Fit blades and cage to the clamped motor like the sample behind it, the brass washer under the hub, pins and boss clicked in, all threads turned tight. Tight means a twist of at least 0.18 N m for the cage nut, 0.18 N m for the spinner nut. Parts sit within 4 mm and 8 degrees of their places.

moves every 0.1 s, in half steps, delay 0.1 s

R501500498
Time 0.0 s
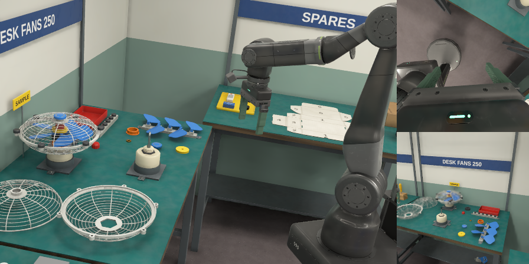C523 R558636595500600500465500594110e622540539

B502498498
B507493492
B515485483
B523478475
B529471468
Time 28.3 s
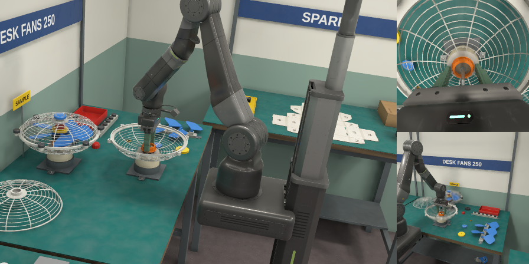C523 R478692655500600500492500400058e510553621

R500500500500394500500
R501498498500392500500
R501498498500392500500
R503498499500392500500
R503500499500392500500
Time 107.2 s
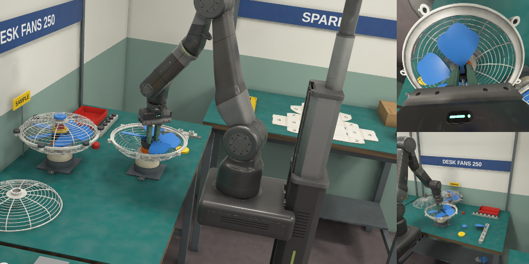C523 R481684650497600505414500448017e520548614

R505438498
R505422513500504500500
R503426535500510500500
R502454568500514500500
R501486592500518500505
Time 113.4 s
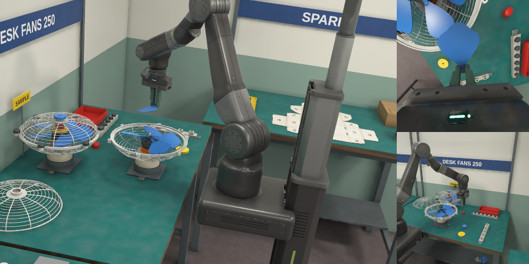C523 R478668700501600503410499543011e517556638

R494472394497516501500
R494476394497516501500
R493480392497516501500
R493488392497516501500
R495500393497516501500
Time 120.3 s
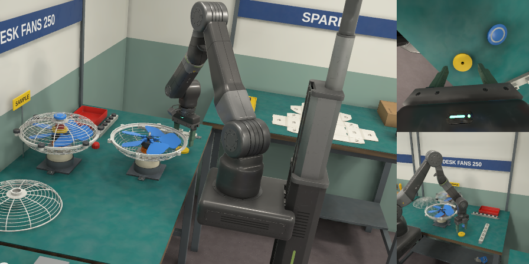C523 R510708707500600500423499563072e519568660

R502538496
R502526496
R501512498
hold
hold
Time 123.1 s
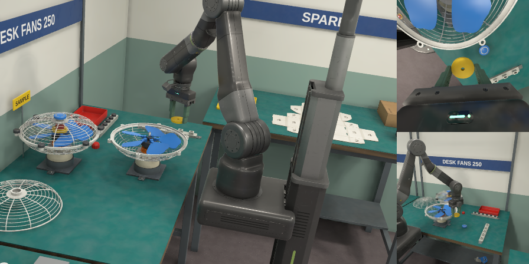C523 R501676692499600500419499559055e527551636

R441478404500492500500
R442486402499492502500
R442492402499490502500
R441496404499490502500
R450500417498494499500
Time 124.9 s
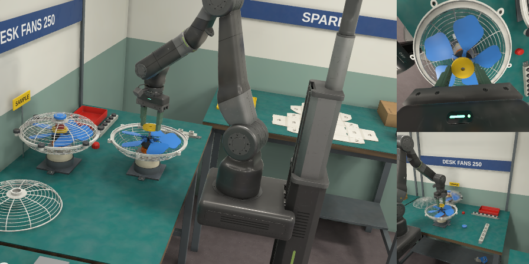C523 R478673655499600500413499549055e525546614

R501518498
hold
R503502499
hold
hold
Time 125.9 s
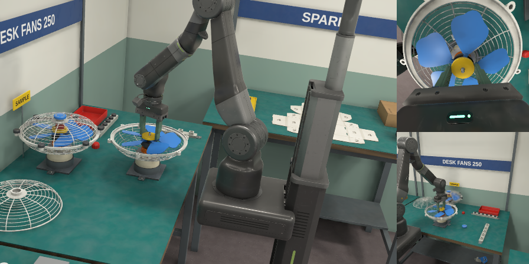C523 R478681655499600500413500549055e519548617

R501502498
R501502498501500498510
R501502498501500498508
R501502498500500500500
hold
hold
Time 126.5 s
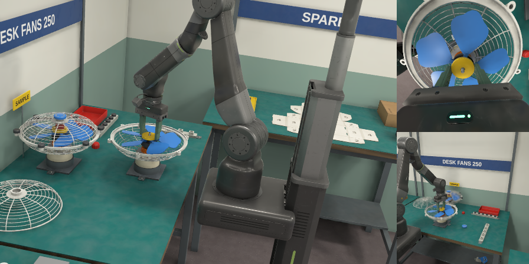C523 R478681655500600500413500549055e519549617

hold
hold
hold
R499474502
R490450506
R469446522500496500500
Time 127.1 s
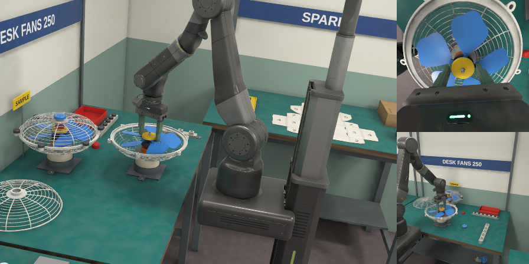C523 R477679655500600500413500549063e520548616

R443458539500494500500
R425476552500494500500
R419492556500494500485
R416506557500492500500
R417512555500492500500
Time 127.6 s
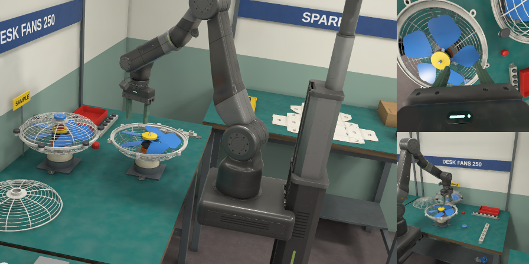C523 R462670666500600500411500545063e515551620

R419520556500494500500
R421526555502494501500
R422532553501494503500
R426538550501494503500
R429548548502494501500
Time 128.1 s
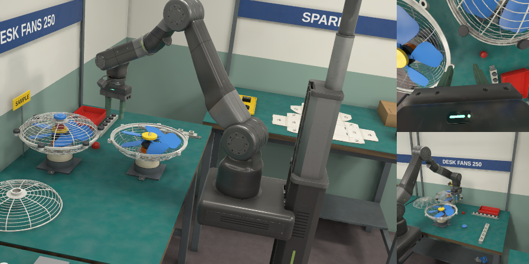C523 R440677681500600500408500539048e497565631

R436558544502494501500
R446572536499494502500
R463580526
R479574514502498501500
R491556505
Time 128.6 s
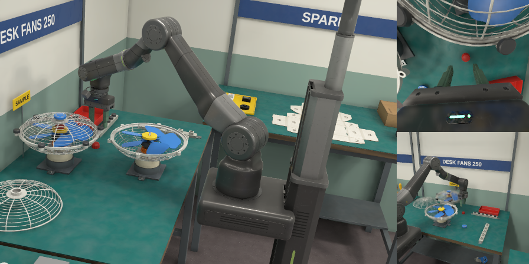C523 R424694692500600499406501534048e481584641

R498530499
hold
hold
hold
hold
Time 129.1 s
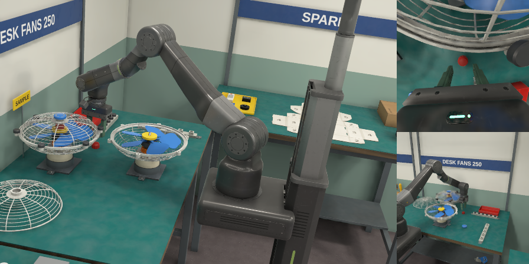C523 R422702693500600500406500534048e478589643

hold
hold
R502496496
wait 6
R501518498500498500500
R500538500
R500548500
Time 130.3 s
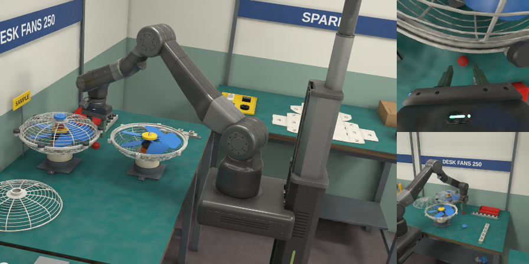C523 R422703693500600500406500533048e478589643

R503546499
R504536497
R501524498
R501512498
hold
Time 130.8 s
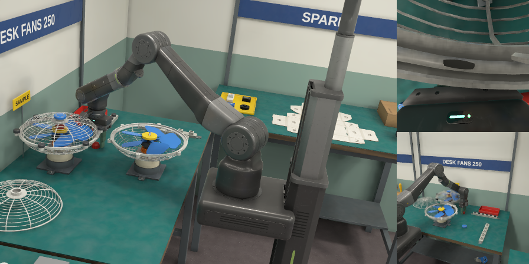C523 R422715693500600500406500533048e474596645

hold
R501496498499500502460
R501496498499500502460
R501498498500500500460
R501498498500500500460
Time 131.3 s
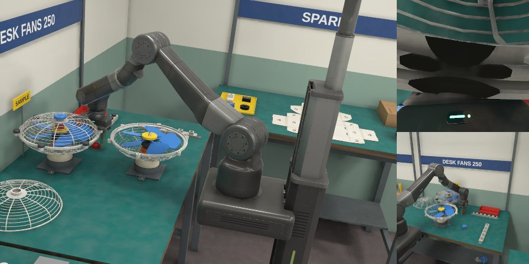C523 R422715693499600500406500533039e474596645

hold
hold
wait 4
R503466499502498501500
R504430497502496501500
R514404489500488500500
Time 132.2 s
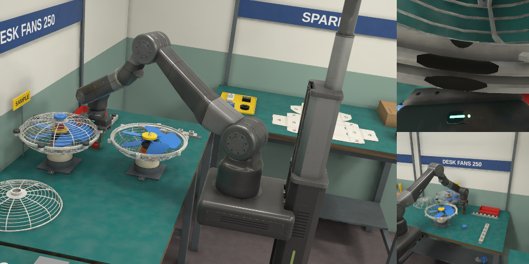C523 R422713694499600500405499532030e475595645

R528398480499482497500
R541396471501476498500
R553404461500470500500
R562414455500466500500
R570426450500464500500
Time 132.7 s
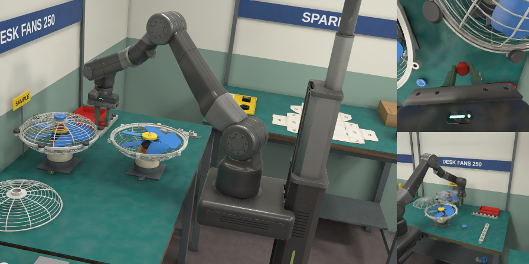C523 R430687688499600500401499514030e488575637

R573440447498462499500
R576454446499460497500
R578466447501460498500
R578476447500462500500
R579486445498462499500
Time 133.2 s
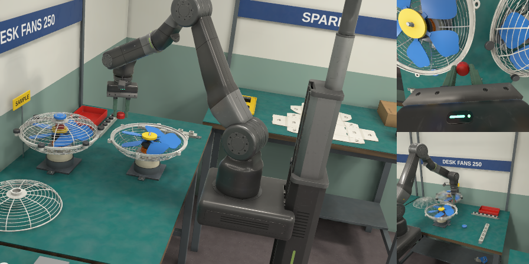C523 R450672674500600500402500478030e506557626

R579492445498462499500
R578498447500462500500
R575502448500462500500
R568506453500466500500
R555506460500472500500
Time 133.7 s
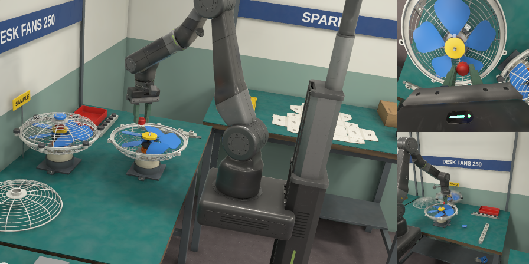C523 R471670660499600500416499445030e521548616

R533504478500484500500
R511502492
hold
hold
hold
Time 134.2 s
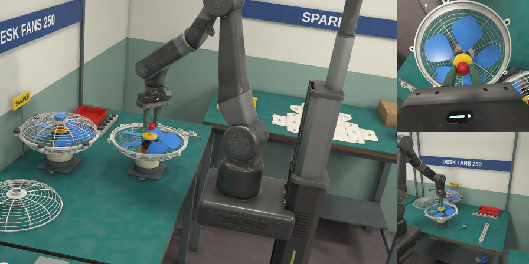C523 R478672655499600500424499434030e526545613

hold
hold
R502500501
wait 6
R501512498501500498500
R499526497
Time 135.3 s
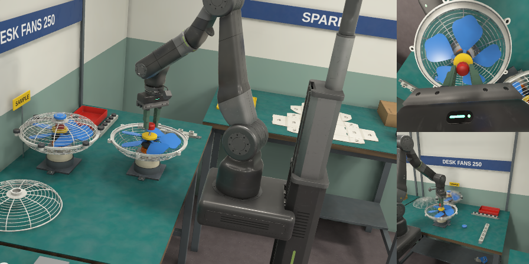C523 R478672655499600500424499435030e526546614

R498528499
R500520500
hold
R501502498
hold
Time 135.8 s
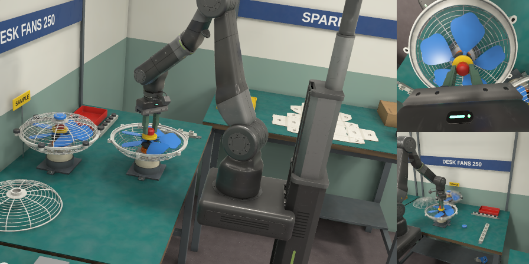C523 R478677655500600500424500435030e522547615

hold
R501502498500544500500
R501502498500590500500
R501502498500608500500
R501502498500608500500
R501502498500608500500
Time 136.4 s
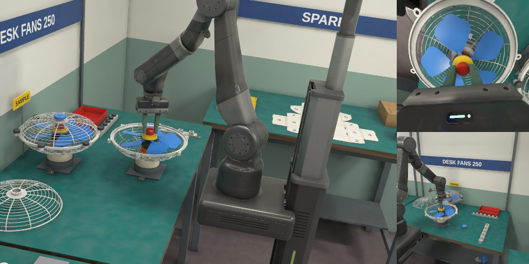C523 R478677655500600500402500481030e522547615

R501502498500610500500
R501502498500610500500
R501502498500610500500
R501502498500610500500
R501502498500610500500
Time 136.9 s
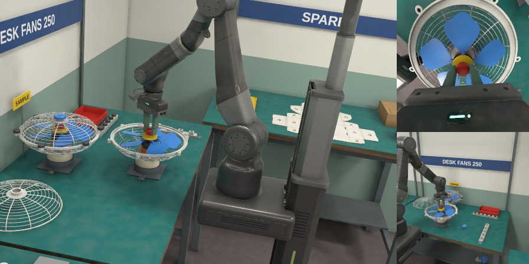C523 R478677655500600500431500573030e522547616

R500502500500608500500
R500502500500608500500
R500502500500610500500
R500502500500610500500
R500502500500610500500
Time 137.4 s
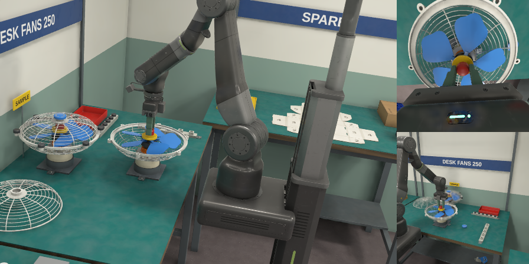C523 R478677655500600500525500597030e522547616

R500502500500610500500
R500502500500608500500
R500502500500608500500
R500500500500610500500
R500500500500610500500
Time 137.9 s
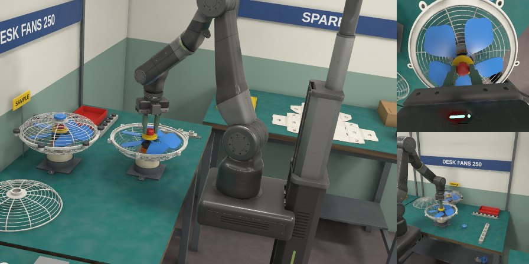C523 R478677655500600500595500531030e522547615

R500500500500608500500
R500500500500608500500
R500500500500608500500
R500500500500608500500
R500500500500608500500
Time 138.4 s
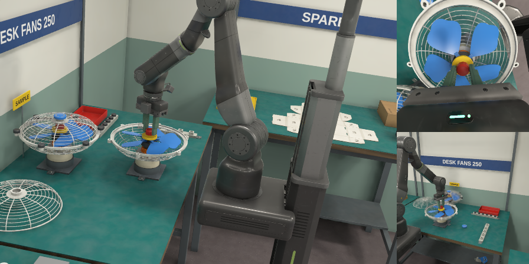C523 R478677655500600500576500436030e522547615

R500500500500608500500
R502500501500608500500
R503500499500600500500
R501500498500564500500
hold
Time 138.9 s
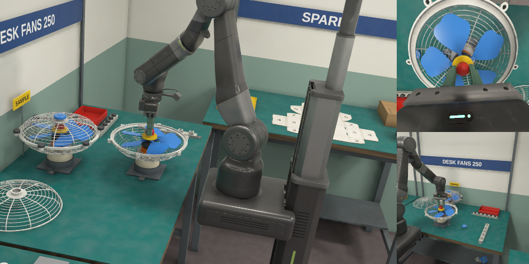C523 R478677655500600500488500401030e522547615

hold
hold
hold
R503500499500500500510
hold
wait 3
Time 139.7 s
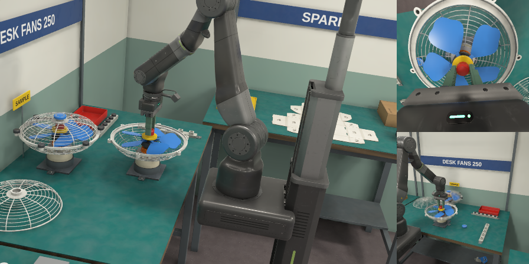C523 R478677655500600500478500402031e522547615

R500500500
R500500500500494500500
R501498498500456500500
R501498498500416500500
R501498498500400500500
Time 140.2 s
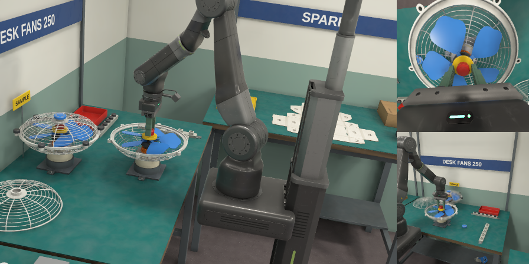C523 R478677655501600500492500400040e521547616

R501500498500396500500
R501500498499394502500
R500500500499394502500
R502498501500396500500
R503498499500396500500
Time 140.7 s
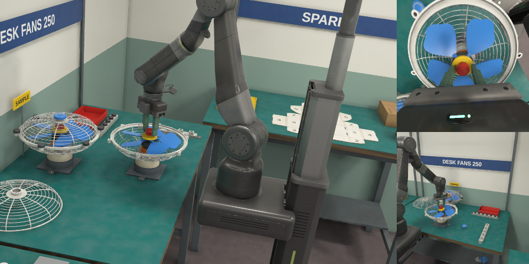C523 R478677655500600500577500437040e522547616

R501498498500396500500
R501500498500396500500
R501500498500394500500
R501500498500394500500
R501498498500396500500
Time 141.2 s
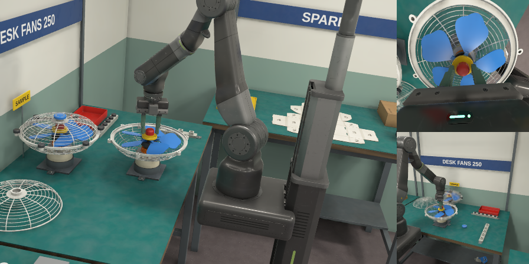C523 R478677655500600500596500529040e522547616

R500498500500396500500
R502500501500394500500
R503500499500394500500
R501498498500396500500
R501498498500396500500
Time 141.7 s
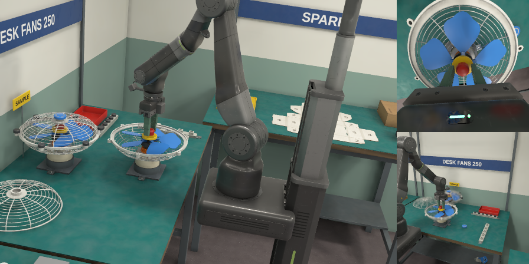C523 R478677655500600499529501596040e522547616

R501500498500394500500
R503500499500394500500
R503500499500396500500
R501498498500396500500
R500498500499394502500
